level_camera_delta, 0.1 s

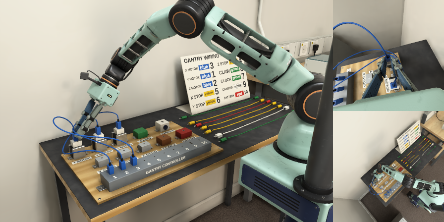R -293 415 864, -52 77 -38, -60 -1 80, 16. Base. Camera 514, 0 37 93, 100 1 0

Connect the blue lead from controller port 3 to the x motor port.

R500500500501500498515 B500500500
